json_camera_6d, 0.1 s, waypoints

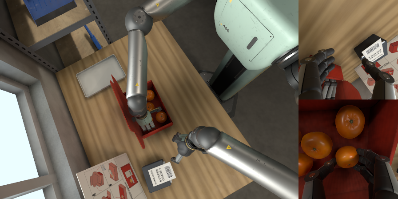R -16 118 902, 14 36 92, 40 83 -38, 52, tips 0 -37 145, 23 28 146, 0 33 146, -23 19 146. L 126 238 779, -26 46 85, -34 78 -52, 70, tips 0 45 145, 23 -43 147, 0 -43 147, -23 -43 147. Base. Camera 1716, -11 -27 -96
{"right": {"position": [-0.016, 0.118, 0.902], "rotation": [0.906, -0.423, 0.026, 0.399, 0.832, -0.384], "gripper": 0.052, "thumb": [0.000, -0.037, 0.145], "index": [0.023, 0.028, 0.146], "middle": [0.000, 0.033, 0.146], "ring": [-0.023, 0.019, 0.146]}, "left": {"position": [0.126, 0.238, 0.779], "rotation": [0.901, 0.431, 0.050, -0.344, 0.779, -0.524], "gripper": 0.070, "thumb": [0.000, 0.045, 0.145], "index": [0.023, -0.043, 0.147], "middle": [0.000, -0.043, 0.147], "ring": [-0.023, -0.043, 0.147]}, "base": [0.000, 0.000, 0.000]}

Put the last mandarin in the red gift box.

{"right": {"position": [-0.016, 0.119, 0.904], "rotation": [0.906, -0.423, 0.025, 0.400, 0.832, -0.384], "gripper": 0.037, "thumb": [0.000, -0.036, 0.145], "index": [0.023, 0.028, 0.147], "middle": [0.000, 0.033, 0.147], "ring": [-0.023, 0.018, 0.147]}, "left": {"position": [0.126, 0.238, 0.779], "rotation": [0.904, 0.423, 0.059, -0.333, 0.786, -0.521], "gripper": 0.070, "thumb": [0.000, 0.044, 0.145], "index": [0.023, -0.043, 0.147], "middle": [0.000, -0.043, 0.147], "ring": [-0.023, -0.043, 0.147]}, "base": [0.000, 0.000, -0.001]}
